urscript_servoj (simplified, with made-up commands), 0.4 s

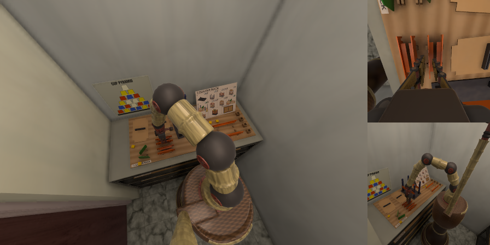R joints -25 30 40 90 0 20 -65, 503 226 83, 0 0 -100, 100 0 0, 20. Torso joints 396. Base. Camera 45 177 1053, 51 -14 -85, -26 -96 0
servoj([-0.4428, 0.5276, 0.6998, 1.5633, 0.0050, 0.3471, -1.1341])
rq_move(216)
set_torso([0.396])
set_base([0.000, 0.000, 0.0000])

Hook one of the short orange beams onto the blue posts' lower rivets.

servoj([-0.4450, 0.5656, 0.7103, 1.5382, -0.0135, 0.3193, -1.1140])
rq_move(255)
set_base([0.000, 0.000, -0.0001])
